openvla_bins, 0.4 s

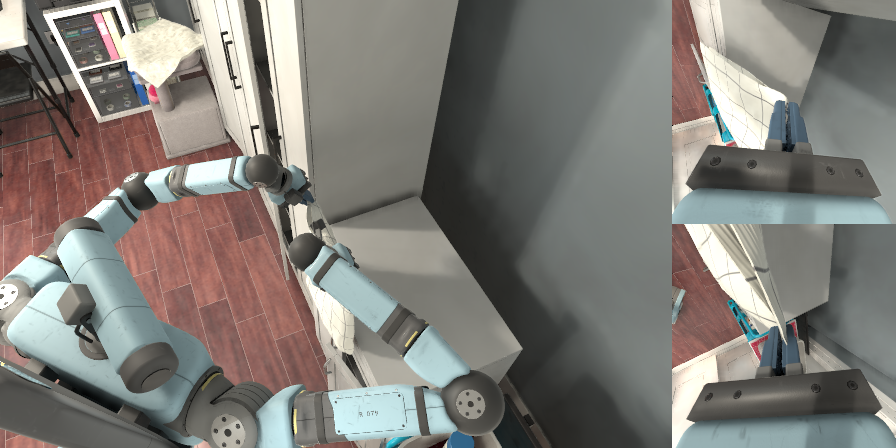R 28 120 1116, 48 37 80, 79 -58 -21, 3. L -76 -68 1280, 54 31 78, 75 -60 -28, 3. Camera 2162, -1 -61 -79

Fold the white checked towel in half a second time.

166 114 135 135 140 119 0 165 114 135 138 146 114 1
